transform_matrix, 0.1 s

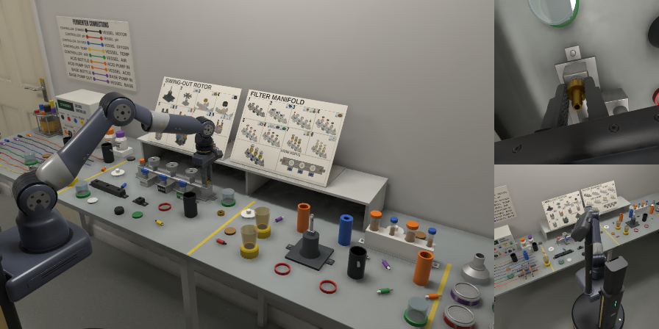R 622 -230 80, 0 -1 -100, -100 -7 0, 22. Base. Camera -535 -1184 853, 75 50 -43, 55 -84 -1
matrix: 0.073 -0.997 0.001 0.622 -0.997 -0.073 -0.007 -0.230 0.008 -0.001 -1.000 0.080; gripper: 0.022
base: 0.000 0.000 0.000

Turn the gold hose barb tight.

matrix: -0.371 -0.929 -0.003 0.621 -0.929 0.371 -0.007 -0.226 0.007 0.000 -1.000 0.080; gripper: 0.012
